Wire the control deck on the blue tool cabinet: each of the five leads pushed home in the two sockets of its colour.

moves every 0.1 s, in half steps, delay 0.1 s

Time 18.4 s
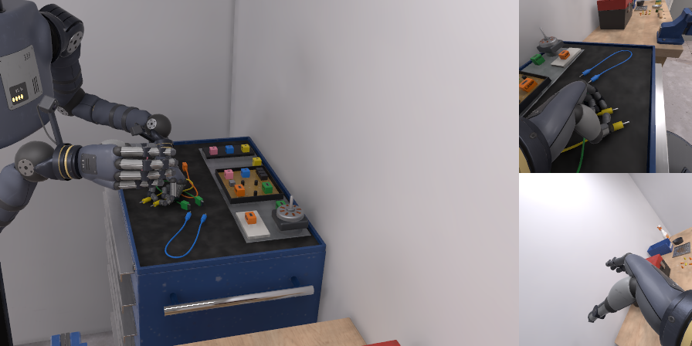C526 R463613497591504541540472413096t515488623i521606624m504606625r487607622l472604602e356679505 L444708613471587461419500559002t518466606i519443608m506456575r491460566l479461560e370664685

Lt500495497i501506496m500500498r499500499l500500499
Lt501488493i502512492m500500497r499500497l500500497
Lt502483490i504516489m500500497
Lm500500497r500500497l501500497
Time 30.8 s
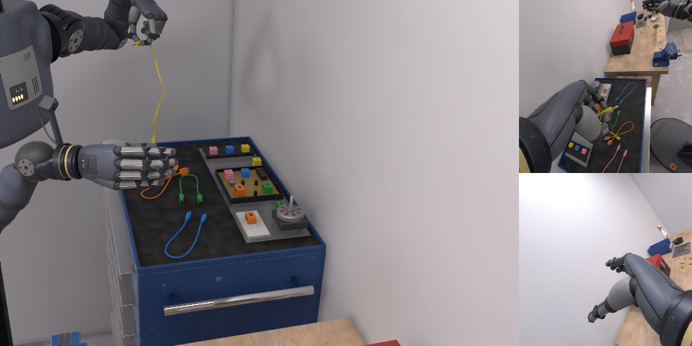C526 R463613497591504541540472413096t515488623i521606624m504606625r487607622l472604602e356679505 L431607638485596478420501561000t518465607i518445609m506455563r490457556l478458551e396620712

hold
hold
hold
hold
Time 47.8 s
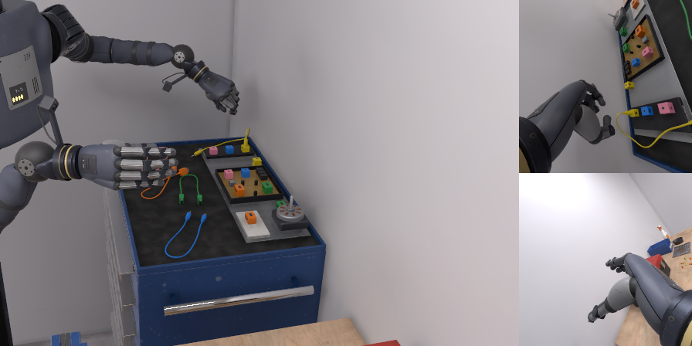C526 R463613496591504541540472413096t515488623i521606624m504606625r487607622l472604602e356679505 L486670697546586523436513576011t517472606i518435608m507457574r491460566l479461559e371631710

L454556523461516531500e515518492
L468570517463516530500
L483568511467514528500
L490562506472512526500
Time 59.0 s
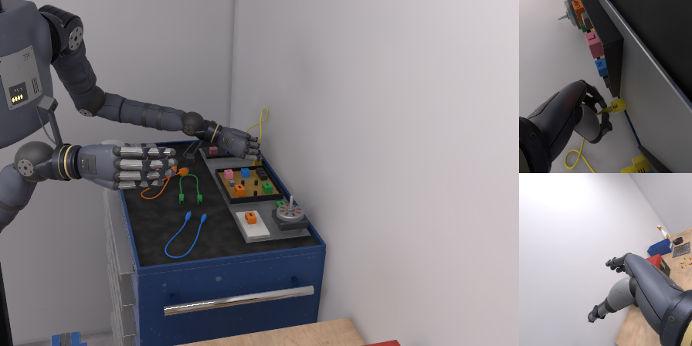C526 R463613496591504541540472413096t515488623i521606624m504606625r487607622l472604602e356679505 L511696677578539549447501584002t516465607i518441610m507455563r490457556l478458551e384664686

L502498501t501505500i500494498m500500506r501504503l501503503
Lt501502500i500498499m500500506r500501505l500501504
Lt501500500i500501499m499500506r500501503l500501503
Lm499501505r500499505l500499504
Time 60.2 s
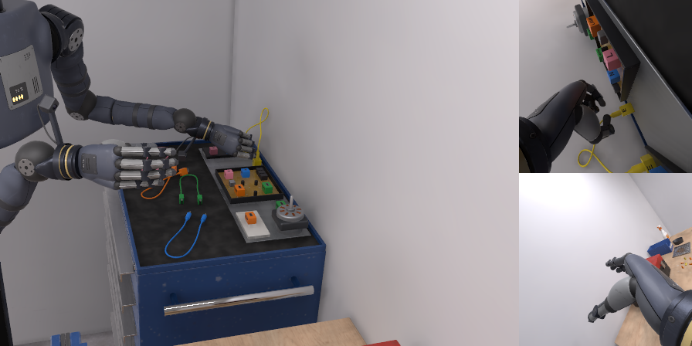C526 R463613497591504541540472413096t515488623i521606624m504606625r487607622l472604602e356679505 L504691671578539549447501585008t517470606i518436608m506457574r490460566l479461560e378666683

L451470444482510508500e464494503
L450474437474514511500e472482521
L446476432469516515500e476474532
L443478428465518518500e482470533
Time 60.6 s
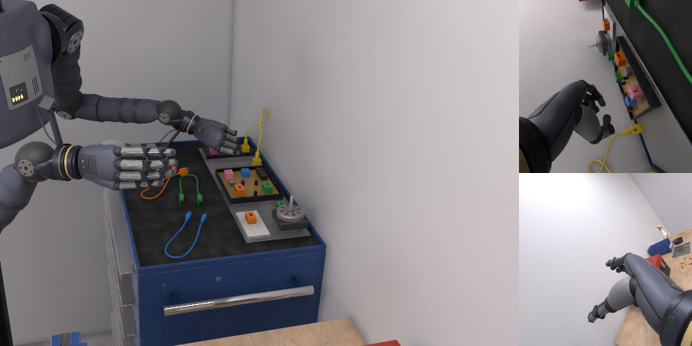C526 R463613497591504541540472413096t515488623i521606624m504606625r487607622l472604602e356679505 L493685657579550536453511588008t517470606i518436608m506457574r490460566l479461560e370665682

L444480427465518518500e485470533
L445482425465518518500
L445484425465518518500
L445486425465518518500
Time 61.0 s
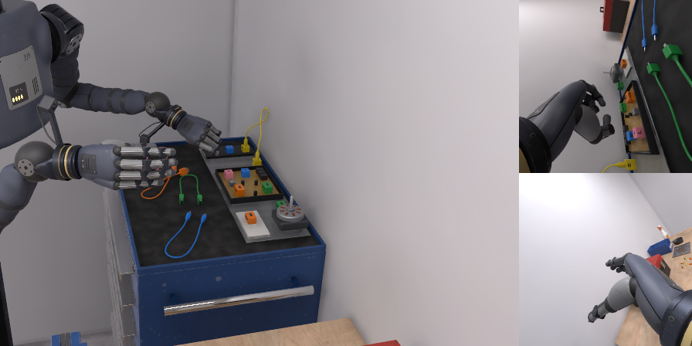C526 R463613497591504541540472413096t515488623i521606624m504606625r487607622l472604602e356679505 L480681639574567510462529588008t517470606i518436608m506457574r490460566l479461560e366659689

L447488426465518518500
L447490426467518519500e500482516
L445490425467518519500
L446490423465518518500
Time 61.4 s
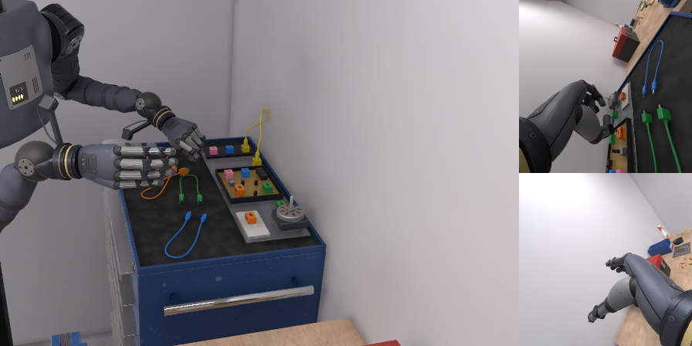C526 R463613497591504541540471413096t515488623i521606624m504606625r487607622l472604602e356679505 L468679621564575482469546583008t517470606i518436608m506457574r490460566l479461560e365655693

L448492424467518519500
L447494426467518519500e519494510
L447496426467518519500
L449498427470516518500
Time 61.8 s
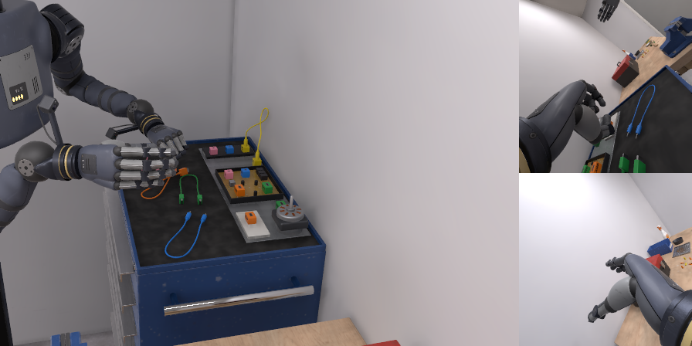C526 R463613497591504541540472413096t515488623i521606624m504606625r487607622l472604602e356679505 L455677603549575455472562573008t517470606i518436608m506457574r490460566l479461560e368652696

L454498434471514516500
L463498446477512513500
L474500461484510509500
L483502477490506506500
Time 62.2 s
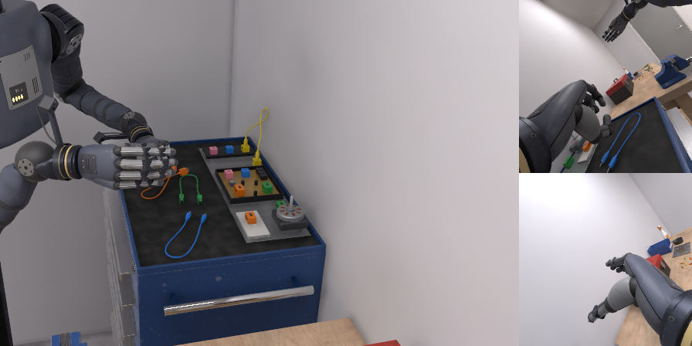C526 R463613497591504541540472413096t515488623i521606624m504606625r487607622l472604602e356679505 L446677589536569437471572563008t517470606i518436608m506457574r490460566l479461560e368657692

L491502488494504503500
L496502495
hold
hold
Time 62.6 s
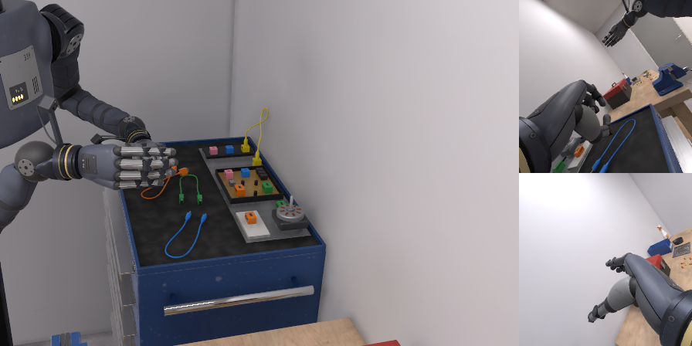C526 R463613497591504541540472413096t515488623i521606624m504606625r487607622l472604602e356679505 L444677587533567433471574560008t517470606i518436608m506457574r490460566l479461560e366660688

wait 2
B500500502
B500500508
B500500518
L500500500 B500500527
R501500503 B500500536
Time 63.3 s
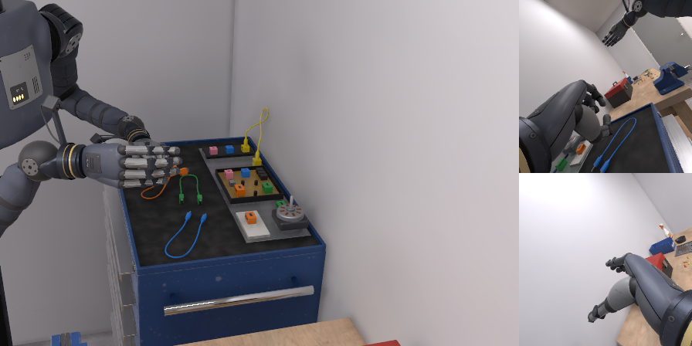C526 R465613499590504543542472414096t515488623i521606624m504606625r487607622l472604602e358679505 L444677589534567434470574560008t517470606i518436608m506457574r490460566l479461560e363660688

B500500544
R501500503 L499500502 B500500551
B500500557
B500500564
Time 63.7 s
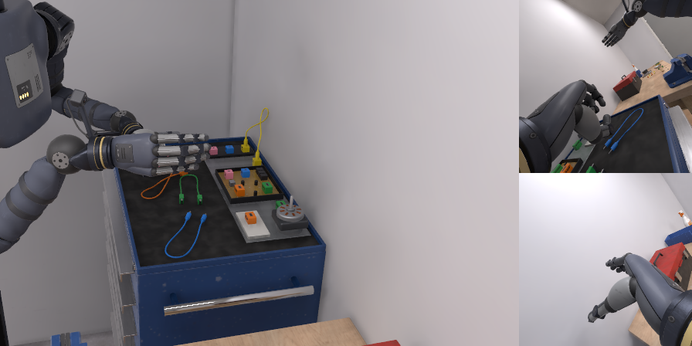C526 R475614516584504554553472420096t515488623i521606624m504606625r487607622l472604602e368679508 L442677602543567439462574555008t517470606i518436608m506457574r490460566l479461560e349660690

B500500569
R501498503 L499500502 B500500573
B500500576
B500500578
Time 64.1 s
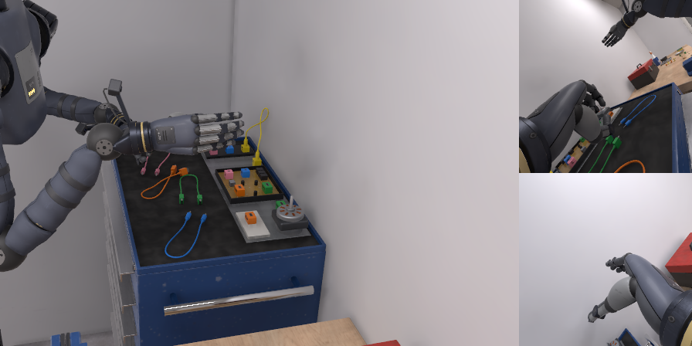C526 R487613544571504571569472433096t515488623i521606624m504606625r487607622l472604602e384679514 L437677621554567449451574546008t517470606i518436608m506457574r490460566l479461560e327660688

B500500580
B500500580
B500500579
B500500577
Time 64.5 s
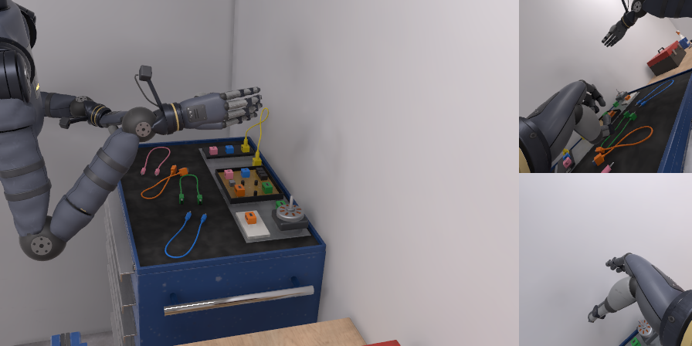C526 R493613579551504586583472452096t515488623i521606624m504606625r487607622l472604602e400679525 L425677642565567464442574533008t517470606i518436608m506457574r490460566l479461560e303660679

B500500574
B501500570
B501500565
R501502498 B500500559
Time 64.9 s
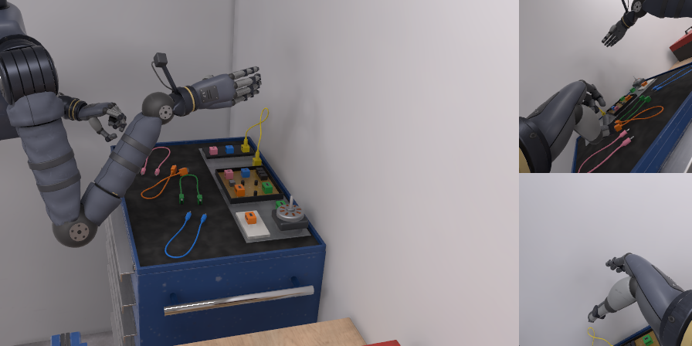C526 R490613613531504595592471472096t515488623i521606624m504606625r487607622l472604602e412679539 L410677658572567480436574519008t517470606i518436608m506457574r490460566l479461560e283660667

B500500552
L501498498 B500500545
R499498497 B500500537
B500500529
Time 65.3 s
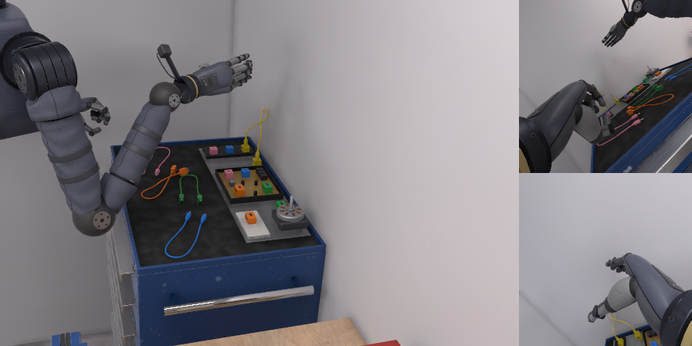C526 R484613636514504599595472487096t515488623i521606624m504606625r487607622l472604602e419679550 L397677667574567492434574508008t517470606i518436608m506457574r490460566l479461560e270660655

R501500498 B500500520
B500500511
R502500496 L501500498
hold
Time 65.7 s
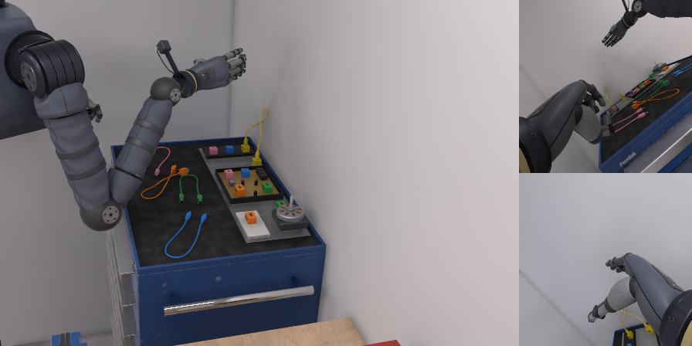C526 R480613645508504600596472494096t515488623i521606624m504606625r487607622l472604602e421679554 L392677671574567497433574503008t517470606i518436608m506457574r490460566l479461560e265660650

hold
hold
hold
hold
Ri499500500m500495500r500499500
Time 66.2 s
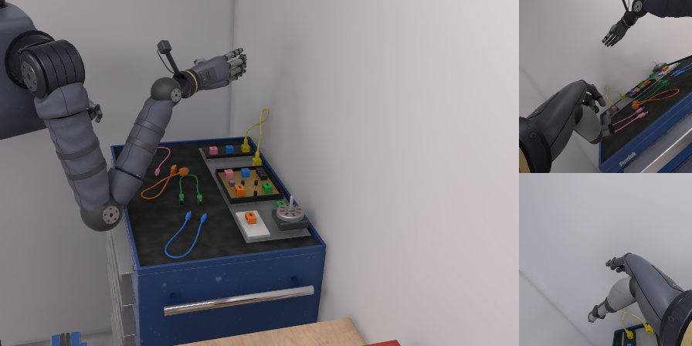C526 R480613644508504600596472494096t515488623i521606624m504606625r487607622l472604602e421679554 L392677670574567497433574503008t517470606i518436608m506457574r490460566l479461560e266660650

Ri497500500m500471496r500482501l500495503
Ri495500500m501447477r501452490l503467506
Rm502448460r502438461l507440489
Ri497500500m502470456r502458450l507444460
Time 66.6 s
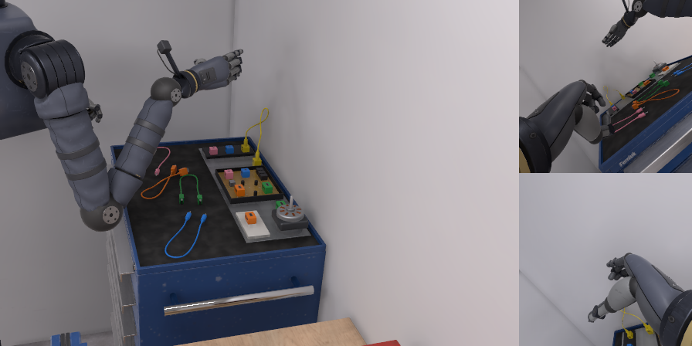C526 R480613644508504600596472494081t515488623i517605624m505562611r488569617l474581609e421679554 L392677670574567497433574503008t517470606i518436608m506457574r490460566l479461560e266660650

Rr501484463l502472455
Rm500499489r501498481l501495473
Rm500500497
R500500500500498500500t500503501i500493502r500500495l501501495
